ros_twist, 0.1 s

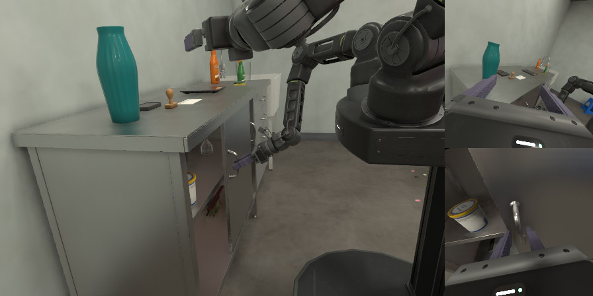R 549 -254 633, 87 3 -50, 4 -100 0, 38. L 439 259 1116, 58 -81 -7, -81 -58 4, 110. Camera 251 861 1092, 29 -90 -31, -96 -28 -7

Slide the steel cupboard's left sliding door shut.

right_twist: {linear: {x: -0.003, y: 0.112, z: 0.001}, angular: {x: 0.00, y: 0.00, z: 0.18}}
right_gripper: {position: 0.038}
left_twist: {linear: {x: 0.000, y: -0.005, z: 0.001}, angular: {x: 0.00, y: 0.00, z: 0.00}}
left_gripper: {position: 0.110}
